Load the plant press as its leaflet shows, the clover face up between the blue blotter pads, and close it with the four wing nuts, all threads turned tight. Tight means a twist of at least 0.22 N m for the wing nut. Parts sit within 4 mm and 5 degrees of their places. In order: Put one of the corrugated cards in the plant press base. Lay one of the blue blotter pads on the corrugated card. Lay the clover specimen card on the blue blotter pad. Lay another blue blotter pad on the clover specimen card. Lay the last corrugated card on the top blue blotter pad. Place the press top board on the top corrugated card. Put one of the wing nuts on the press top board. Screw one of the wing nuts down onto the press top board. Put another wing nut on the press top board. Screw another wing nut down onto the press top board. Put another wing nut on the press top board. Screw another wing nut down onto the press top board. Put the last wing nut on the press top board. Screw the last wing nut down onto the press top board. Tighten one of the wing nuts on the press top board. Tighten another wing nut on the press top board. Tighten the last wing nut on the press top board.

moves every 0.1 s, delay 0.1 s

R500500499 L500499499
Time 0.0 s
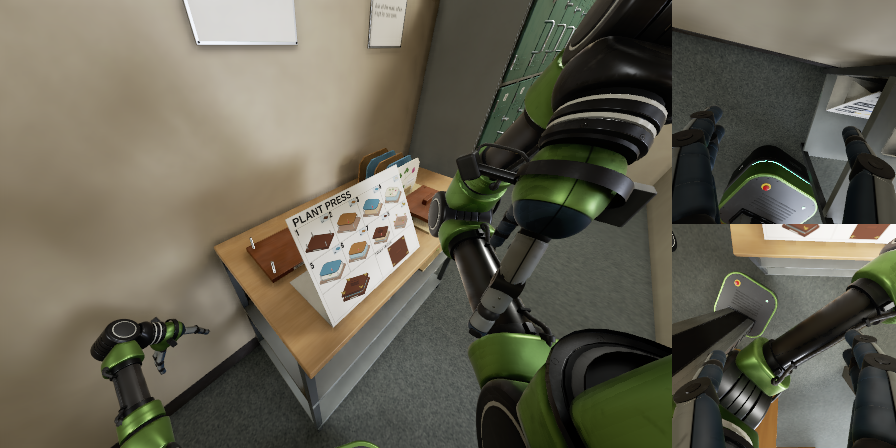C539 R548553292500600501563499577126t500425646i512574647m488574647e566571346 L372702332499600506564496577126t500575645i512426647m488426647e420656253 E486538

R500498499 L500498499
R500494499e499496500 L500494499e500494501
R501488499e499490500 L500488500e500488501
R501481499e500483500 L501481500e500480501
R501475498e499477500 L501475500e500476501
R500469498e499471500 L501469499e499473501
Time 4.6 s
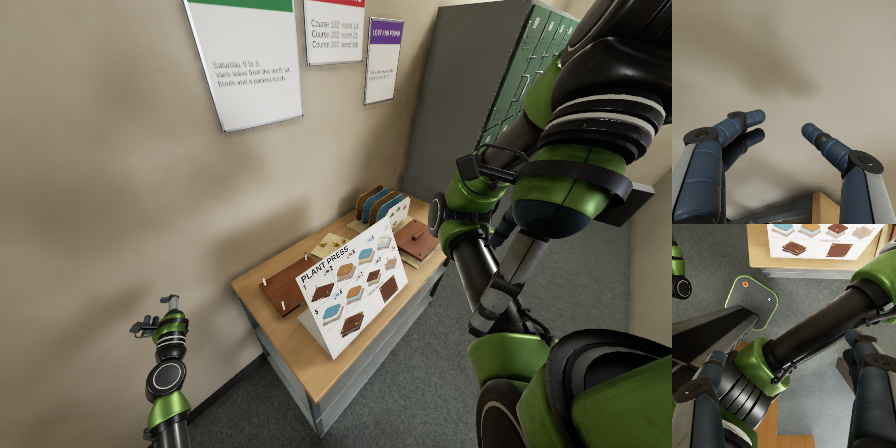C539 R548553292500600501563499577126t500425646i512574647m488574647e565572346 L368652340421521557539446574037t500526644i512473646m488473646e447663221 E486538

L502477495507488502500t500492498i500506499m500506499
L501480496505490501500t500505502i500498501m500498501
L501481496505490500500t500504501
L502482495505491501500i500497501m500497501
L502479494506489500500
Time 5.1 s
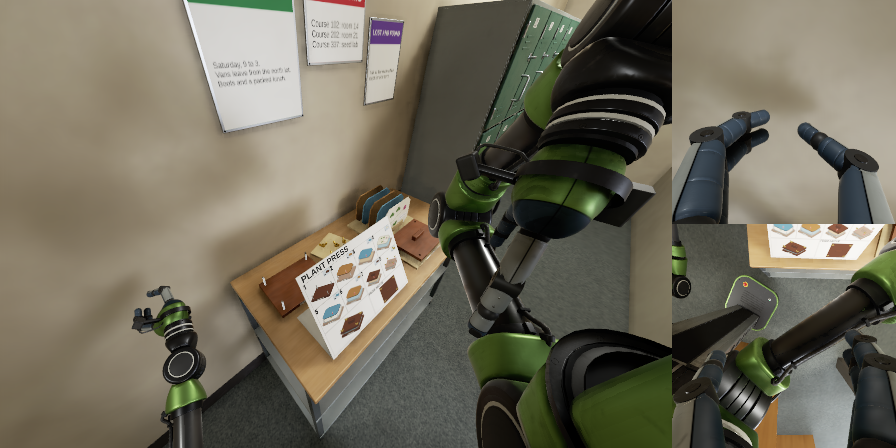C539 R548553292500600501563499577126t500425646i512574647m488574647e565572346 L368641338410511543528438573033t500525645i512475646m488475646e446663223 E486538

L503466490509483499500
L504453485513475495500
L506446480514471491500
L507445476514470486500
L508446474513471481500
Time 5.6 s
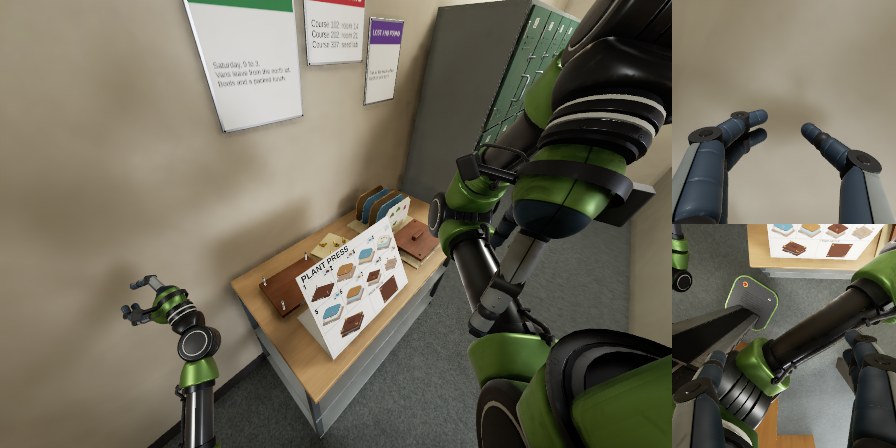C539 R548553292500600501564499577126t500425646i512574647m488574647e565572346 L369626333402510519506427568037t500528645i512474647m488474647e443663232 E486538

L508447472513473477500
L508449470513477474500
L507450468514480472500
L507452467514484471500
L507455467514488472500
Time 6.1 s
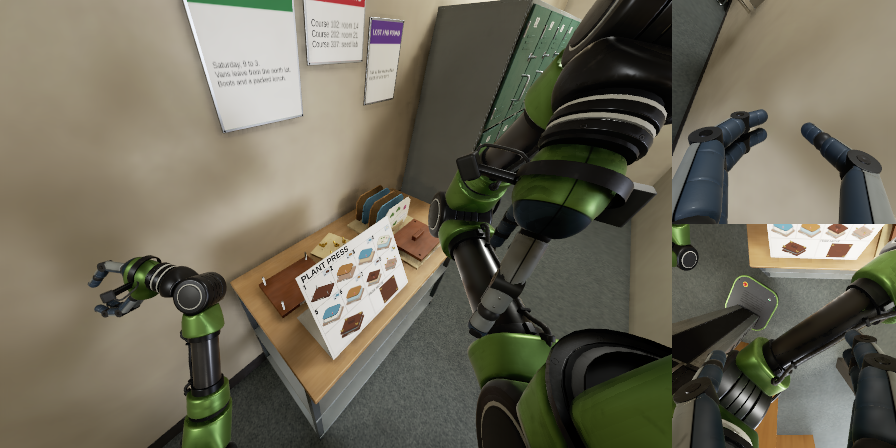C540 R548553292500600501563499577126t500425646i512574647m488574647e565572346 L373605320409540488459422547037t500528645i512474647m488474647e439657259 E486538

L507463471512493476500
L506472477509496481500
L503483485505498489500
hold
L500497497
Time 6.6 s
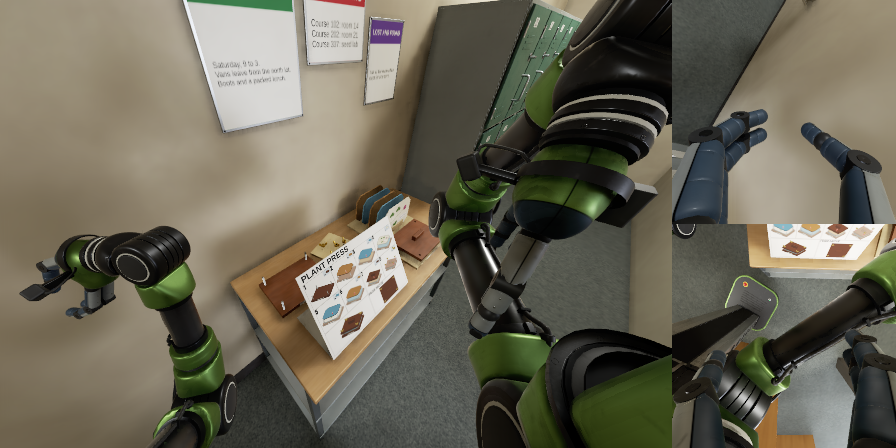C540 R548553292500600501563499577126t500425646i512574647m488574647e566572346 L376591310429569488431434529037t500528645i512474647m488474647e433644282 E486538

hold
hold
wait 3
L499499497
hold
hold
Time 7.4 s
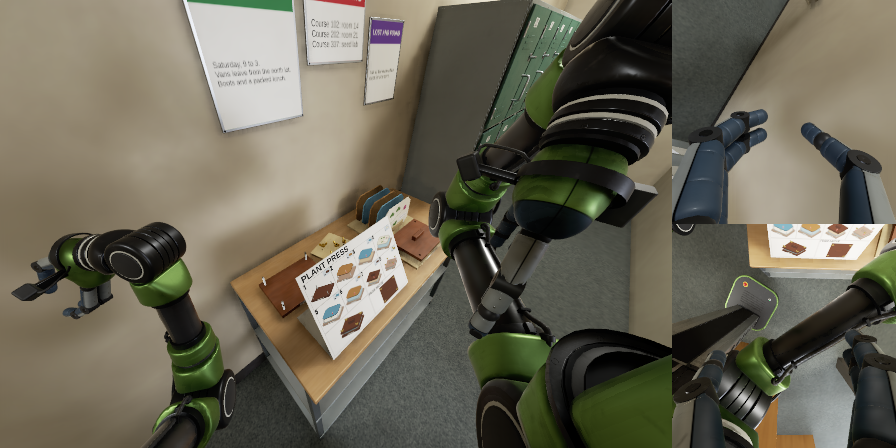C540 R548553292500600501564499577126t500425646i512574647m488574647e566572346 L376590309430570487430435528037t500528645i512474647m488474647e433644282 E486538

hold
hold
B499496496
B495486486
B490473471
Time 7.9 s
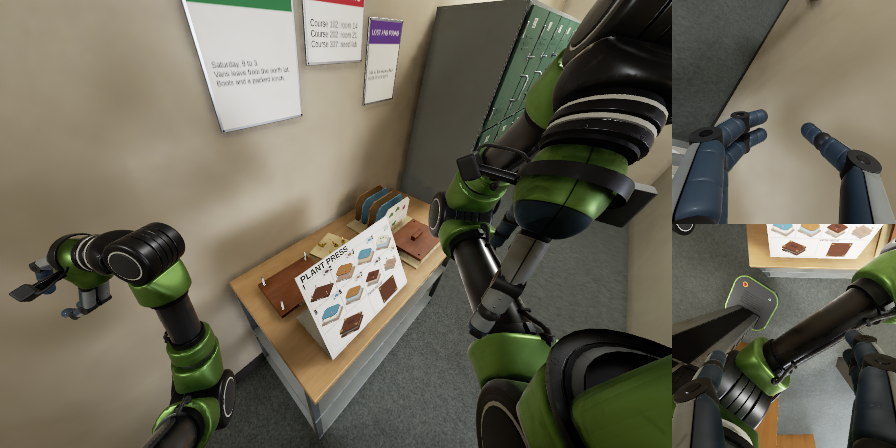C540 R548553292500600501564499577126t500425646i512574647m488574647e566571346 L376591309430570487430435528037t500528645i512474647m488474647e433644282 E486538

B485460458
B481451448
B478444441
B477442437
B477443439
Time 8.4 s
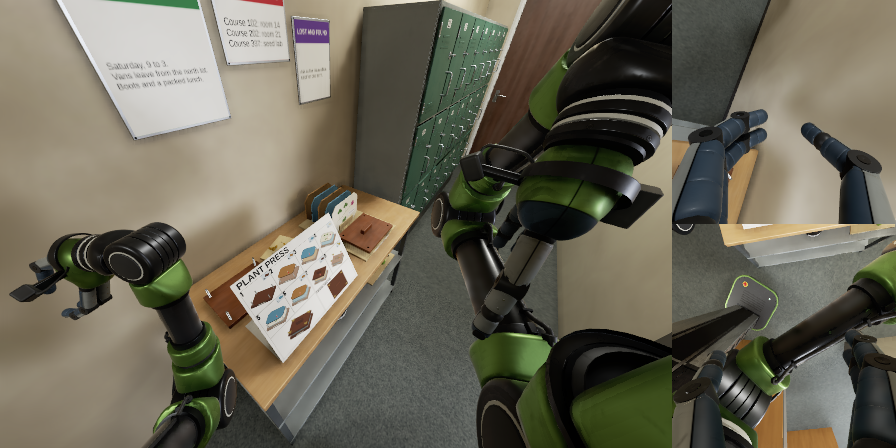C540 R548553292500600501564499577126t500425646i512574647m488574647e560571347 L376590309429570487430434528037t500528645i512474647m488474647e428644280 E486538

B479448444
L496501498501500499500 B482455452
B487466463
B493479477
hold
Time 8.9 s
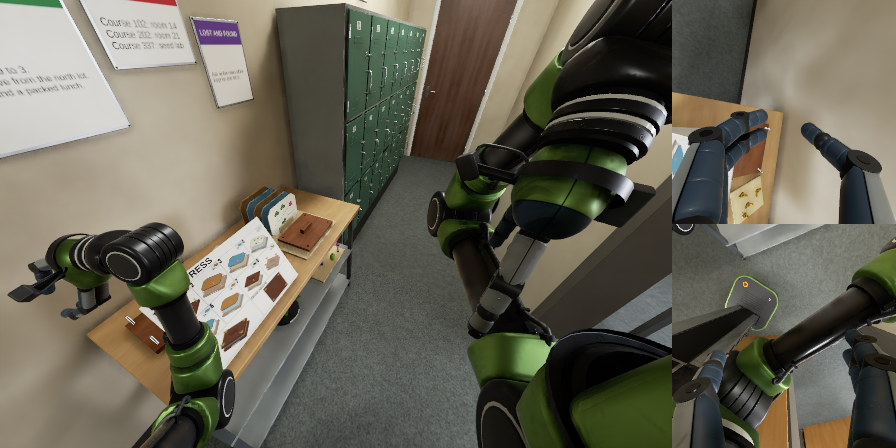C539 R547553292499600501564500577126t500425646i512574647m488574647e560571347 L375590309429570488430434528037t500528645i512474647m488474647e428644282 E486538

B502498498
B506498500
B511496499
B515493499
B519490498
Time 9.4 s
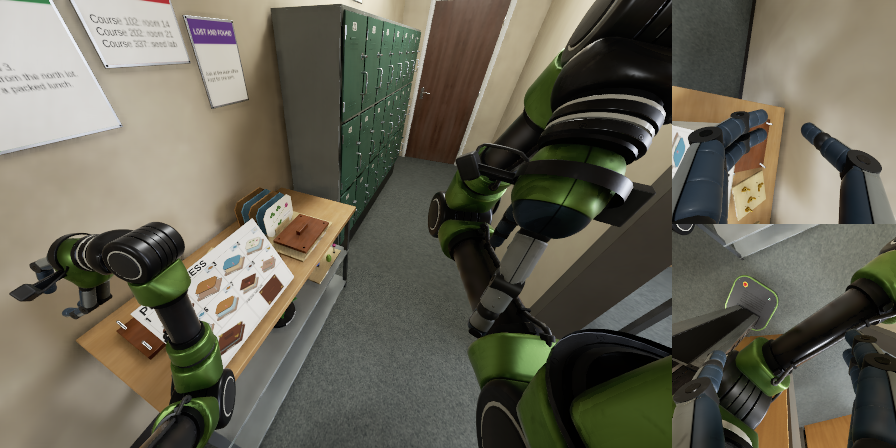C539 R548553293500600501563499577126t500425646i512574647m488574647e566572346 L376591310430571488429435528037t500528645i512474647m488474647e434644283 E486538

B522488498
B526488497
B530486497
B534484497
B537482496
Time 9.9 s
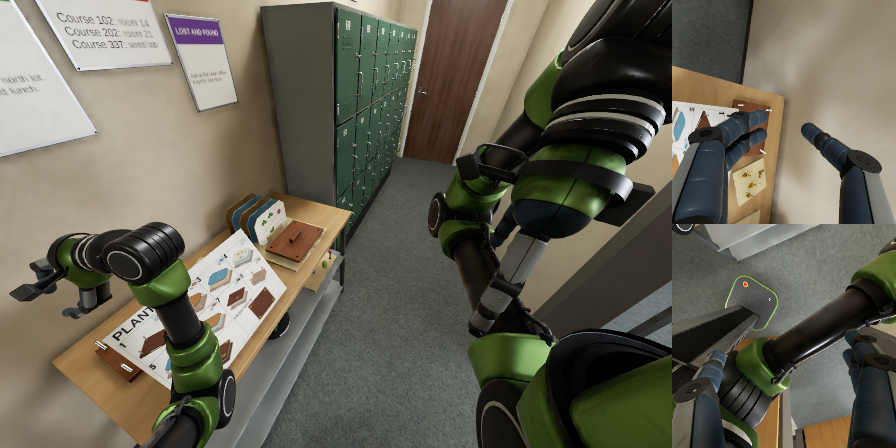C539 R548553293500600501563499577126t500425646i512574647m488574647e565572345 L376590309430570488430435528037t500528645i512474647m488474647e433644281 E486538

B540481495
B543479495
B546478495
B549477495
B551476495
